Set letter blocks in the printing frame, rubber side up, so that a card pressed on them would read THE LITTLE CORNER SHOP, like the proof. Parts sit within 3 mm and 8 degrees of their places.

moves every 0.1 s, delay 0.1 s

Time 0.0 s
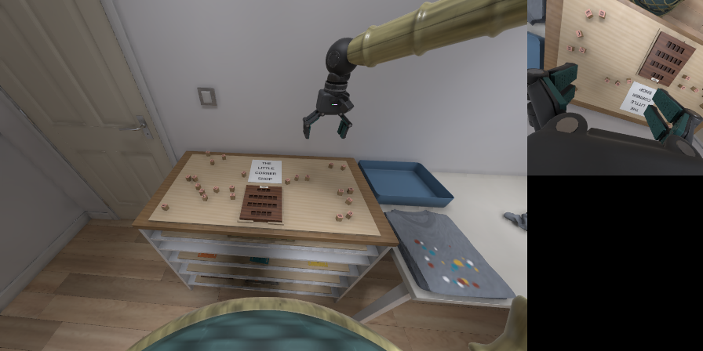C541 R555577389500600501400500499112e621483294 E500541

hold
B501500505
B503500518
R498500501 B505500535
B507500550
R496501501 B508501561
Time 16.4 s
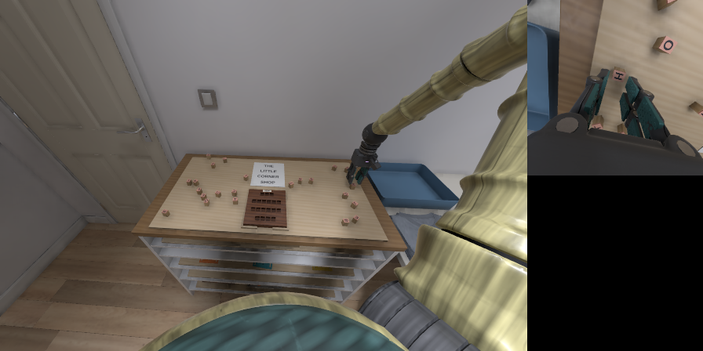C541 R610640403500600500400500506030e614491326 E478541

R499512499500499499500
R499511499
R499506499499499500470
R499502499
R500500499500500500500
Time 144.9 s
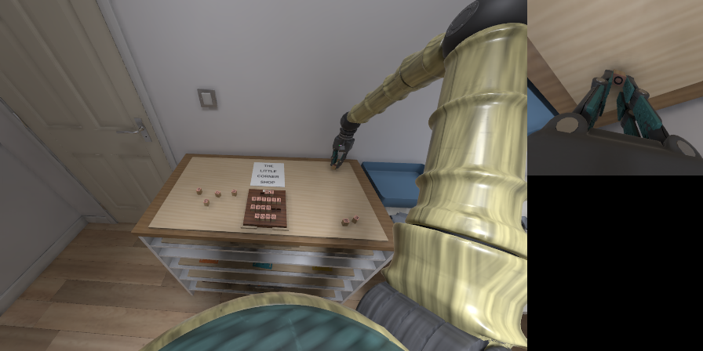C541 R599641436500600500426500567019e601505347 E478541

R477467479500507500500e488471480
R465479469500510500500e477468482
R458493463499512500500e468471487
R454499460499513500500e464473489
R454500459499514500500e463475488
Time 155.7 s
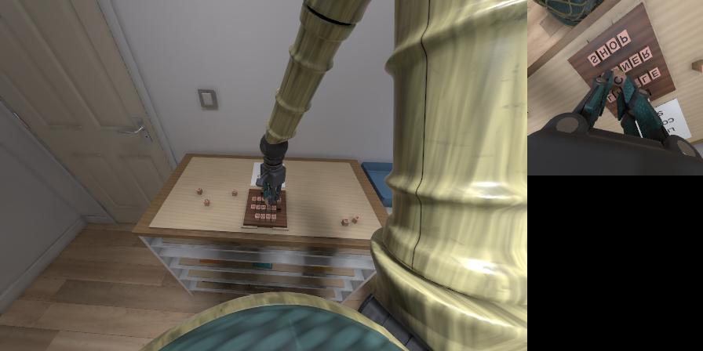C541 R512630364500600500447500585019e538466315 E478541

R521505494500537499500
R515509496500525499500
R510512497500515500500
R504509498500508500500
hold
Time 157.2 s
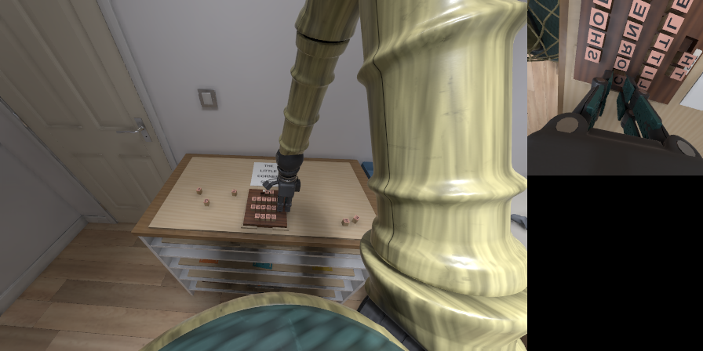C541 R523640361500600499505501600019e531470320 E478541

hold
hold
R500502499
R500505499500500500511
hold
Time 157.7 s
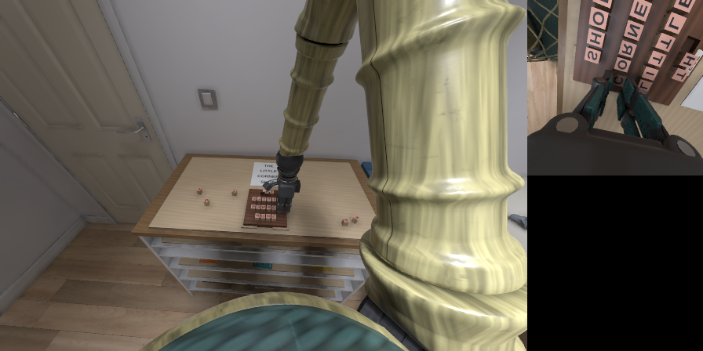C541 R523641361500600500506500600019e531471321 E478541

R500502500
hold
R499497500
R499486500
R502476500500498500500
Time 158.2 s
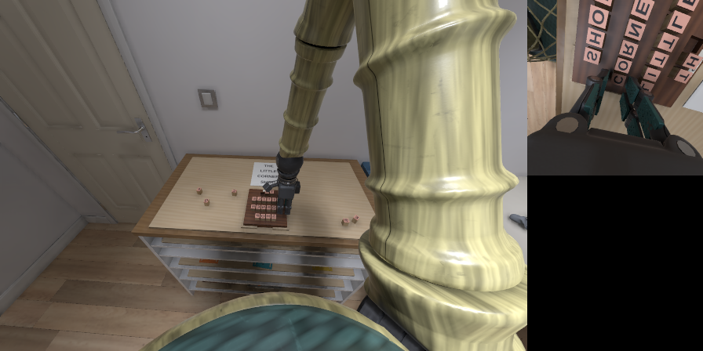C541 R523642361500600500505500600030e531471322 E478541

R514477500501490500500
R528486500500480500500e535491493
R543494502500469500500e552495501
R555496503500460500500e564497501
R559497501500457500500e569501499
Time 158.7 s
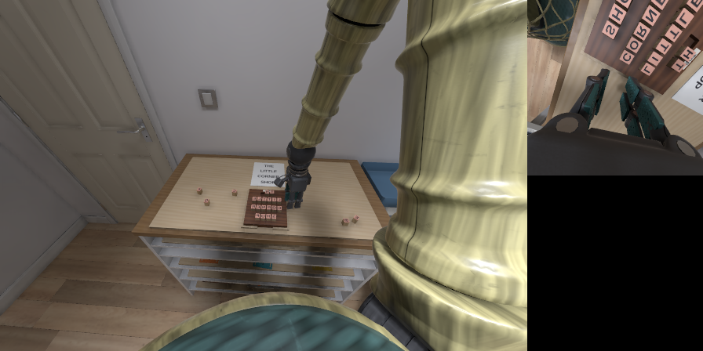C541 R534633362500600500478500597030e546466315 E478541

R559498501500456500500e570504495
R559500502500456499500e571507492
R558501503500457499500e570510488
R552500502501462499500e563511485
R544500501501468499500e554511484
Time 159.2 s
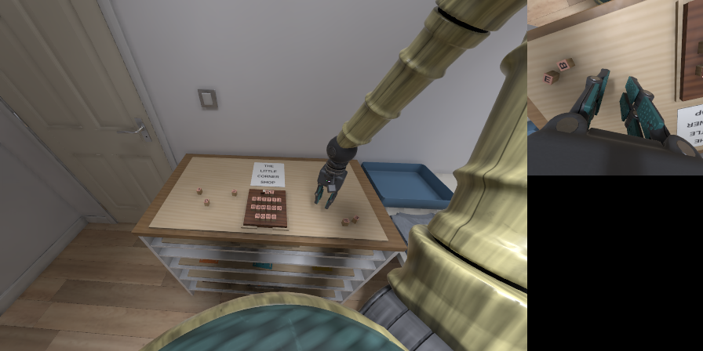C541 R565633363499600500414499551030e586468312 E478541

R531499501500477499500e537509488
R519500501500485499500e521506492
R508499501500493499500
hold
hold
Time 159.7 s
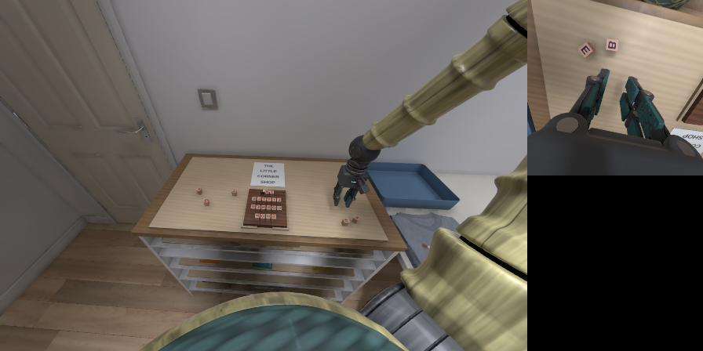C541 R580633363499600500401499516030e606473306 E478541

hold
R505509496500489500495e503504505
R510516492500477500500e505506508
R514512489500468500500e516507499
R516504488500464500500e514502490
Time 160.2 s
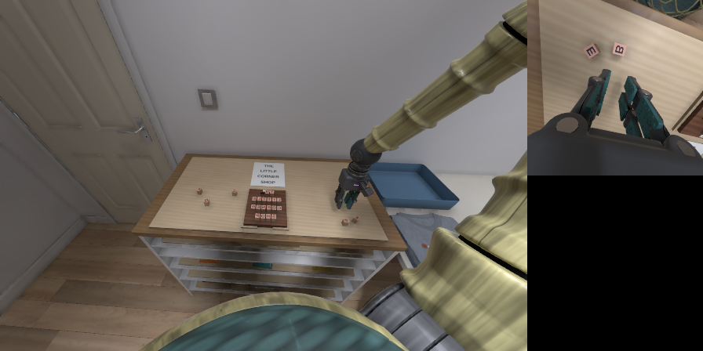C541 R582636362500600500400500500025e606474308 E478541

R516500486501463500500e501496490
R515501486500465500500e492493494
R512503489500470500500e490495500
R509507493500479500500e491498506
R506507496500488500500e492500508
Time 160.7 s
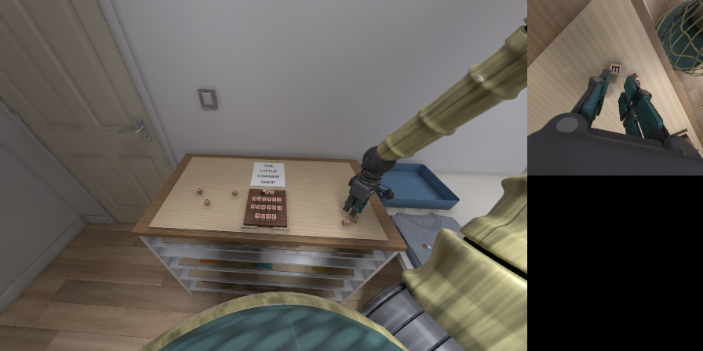C541 R591638356500600500420500440025e608473304 E478541

Re496500505
R500500500500499499500
hold
hold
R500507500500499500500
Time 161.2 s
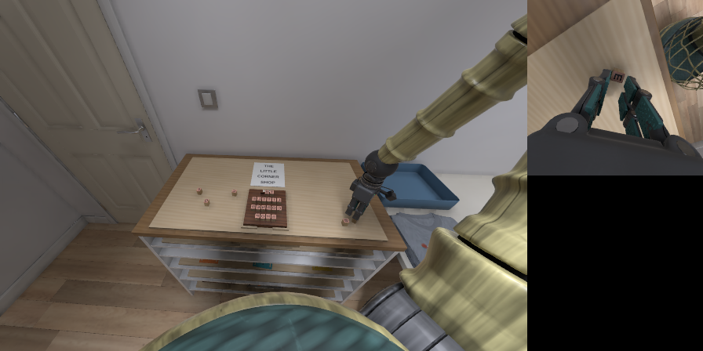C541 R592640355500600500427500432025e606473307 E478541

R499513499500498500500
R499512500
R500506500
R500502499
hold
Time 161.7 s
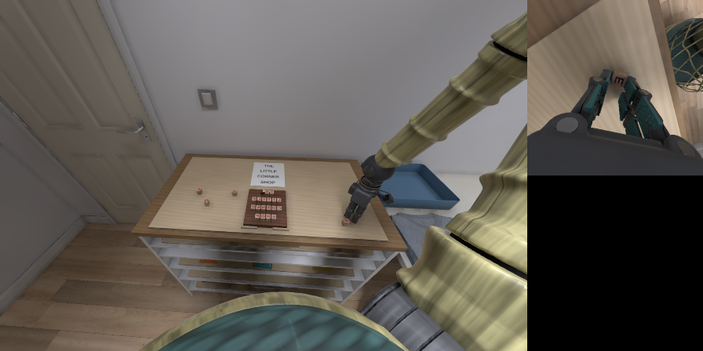C541 R592645355500600500428500431025e604476311 E478541

hold
hold
R500499500500500500475
hold
hold
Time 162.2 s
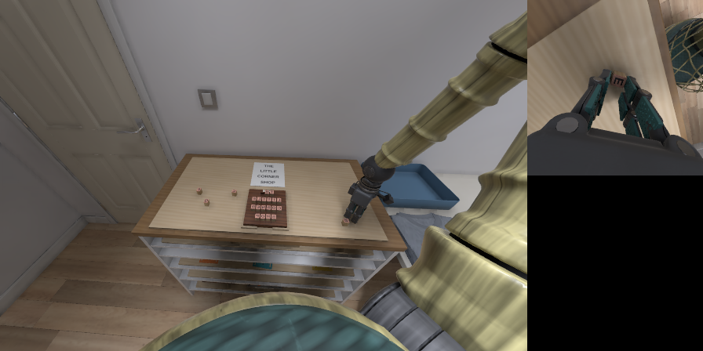C541 R592645355500600500428500431025e604476312 E478541

hold
R499493500
R499480500e501489478
R492468502500498500500e489481474
R479465505500496500500e478479478
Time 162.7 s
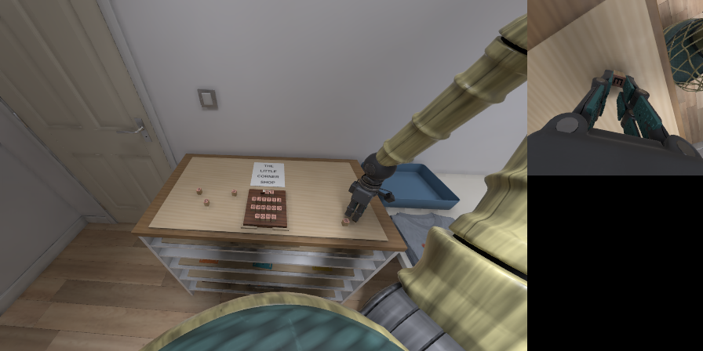C541 R592641355500600500428500430019e604473307 E478541

R463473511500492500500e471484492
R450487516500489500500e472494509
R444497519499487501500e474500521
R442501520500487501500e476504524
R441501519500487501500e477505524
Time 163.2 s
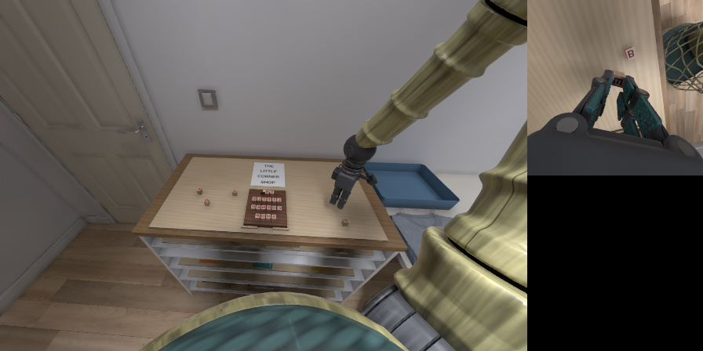C541 R572630361501600500440500420019e589467307 E478541

R440500518500486501500e476506523
R440500519500486502500
R440500520501486502500
R440500520501487502500
R440500519500487501500
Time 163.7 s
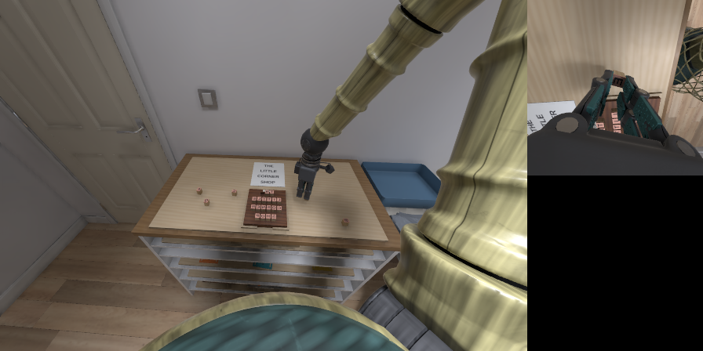C541 R540630371501600500462500407019e574470319 E478541

R440501519500487501500
R441501519500486501500
R445502518500487501500
R451503516500489501500
R463507513501492501500
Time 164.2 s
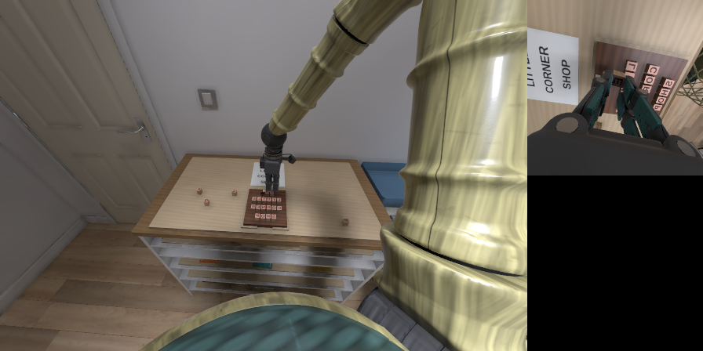C541 R509630381501600499486500401019e558476331 E478541

R475512509501495501500
R486512505500497501500
hold
hold
hold
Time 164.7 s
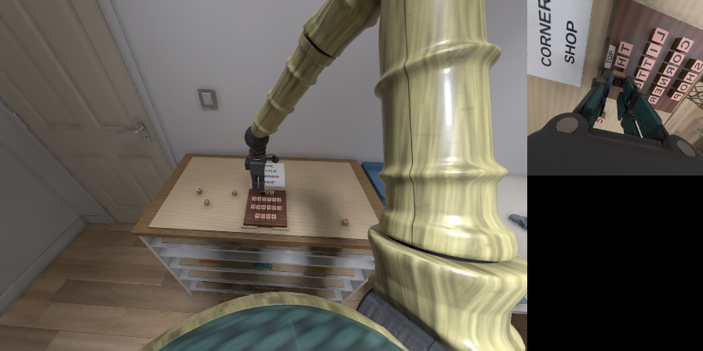C541 R497635384501600499495499400019e551481337 E478541

hold
R500508500
R501515500
R501515501
R500511500
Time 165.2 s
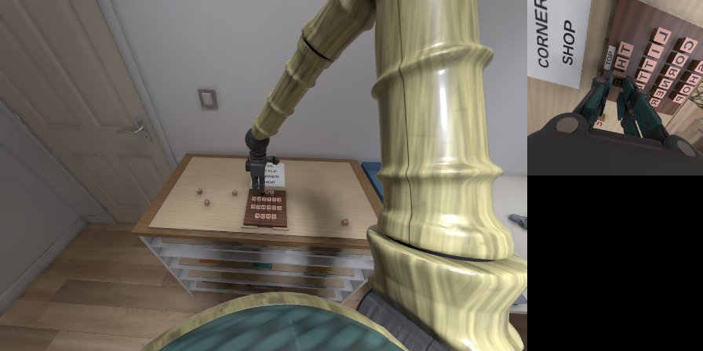C541 R497638385500600499495499400019e549482339 E478541

R500505499501500500500
hold
hold
R500503500
R500505500500500500511
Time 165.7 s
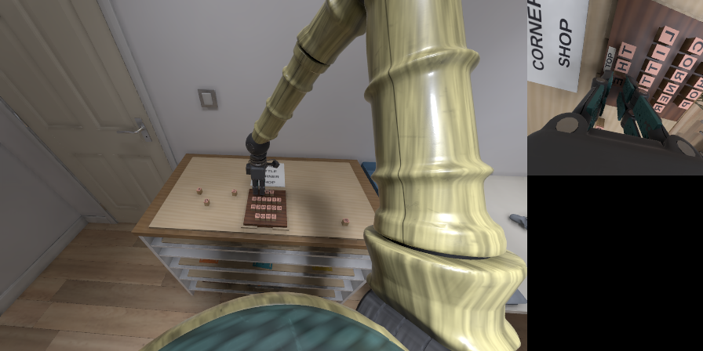C541 R497641385500600500495500400019e547484340 E478541

R500504500
hold
hold
R499498500
R499486500
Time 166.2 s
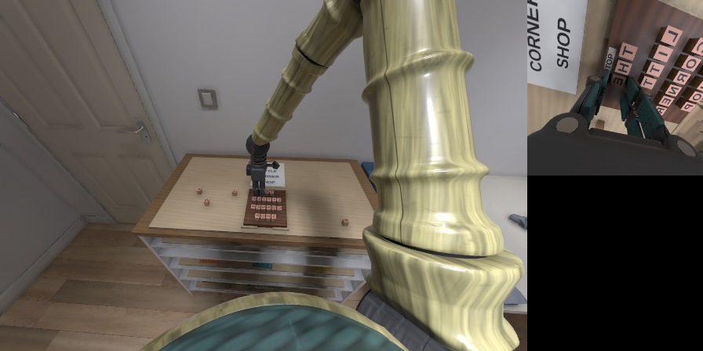C541 R497642385500600500495500400030e547484341 E478541

R499474500
R497466499
R495464498
R492456499
R489448498e521482476
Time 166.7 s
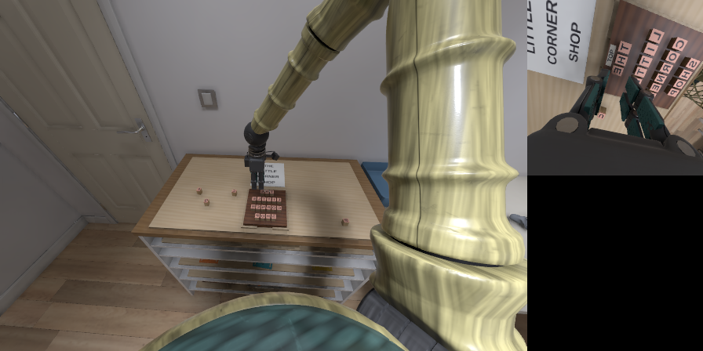C541 R496629384500600501495501400030e552478334 E478541

R490447497e520484477
R492455498e515487480
R494469499499500500500e509491486
R495481500
R497491500
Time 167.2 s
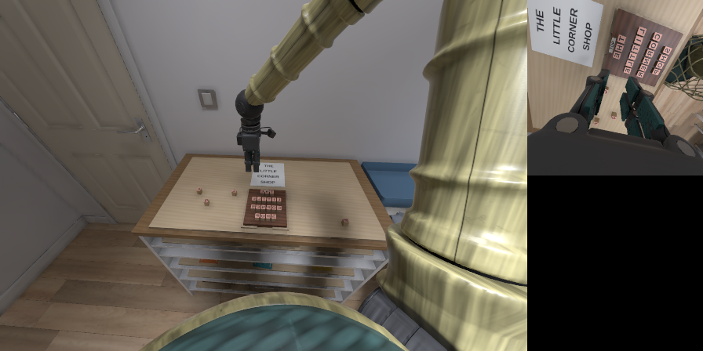C541 R492605384500600500494500400030e561470323 E478541

hold
hold
hold
hold
hold
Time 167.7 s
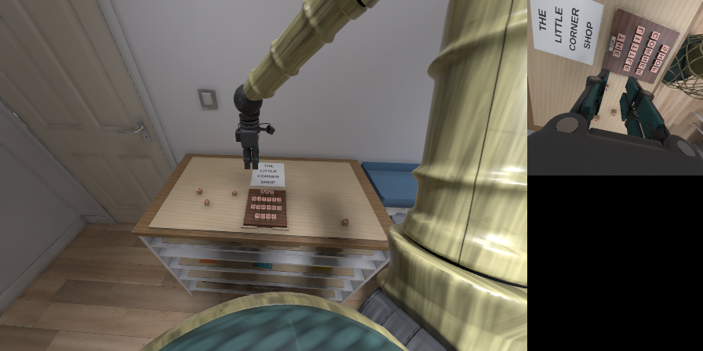C541 R491603383500600500495500400030e561470322 E478541

hold
hold
hold
hold
hold
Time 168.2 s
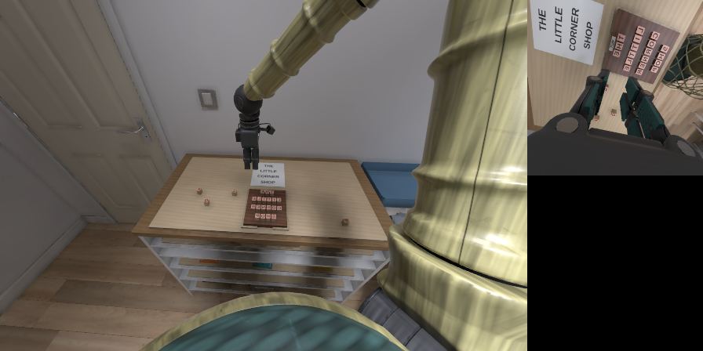C541 R491603383500600500495500400030e561470322 E478541

hold
hold
hold
hold
hold
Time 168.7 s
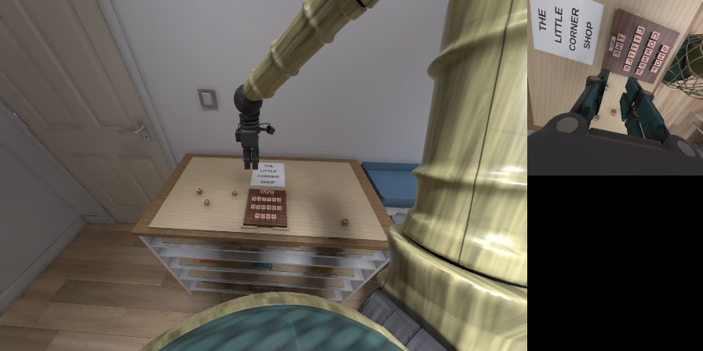C541 R491603383500600500495500400030e561470322 E478541

done
